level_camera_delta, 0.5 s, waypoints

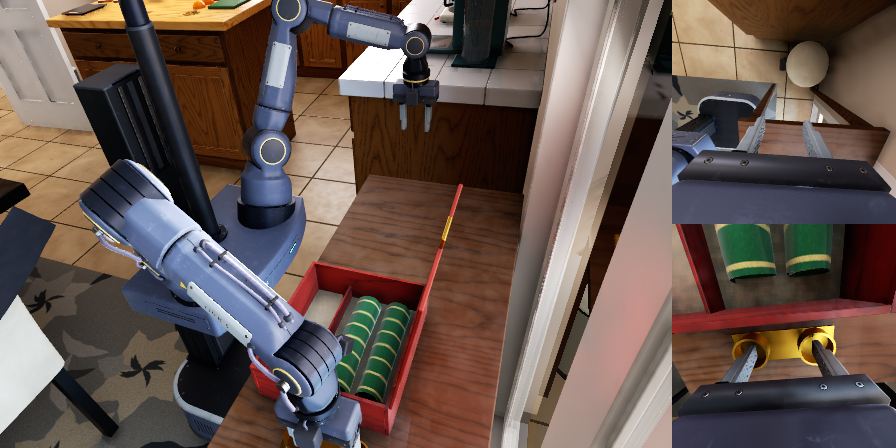R -81 694 339, 0 100 0, 93 0 -37, 79. L 161 586 1146, 0 100 0, 93 0 -38, 53. Base. Camera 719, -6 62 78, 100 9 0

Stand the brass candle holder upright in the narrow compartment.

R500503500499500500468 L500500500
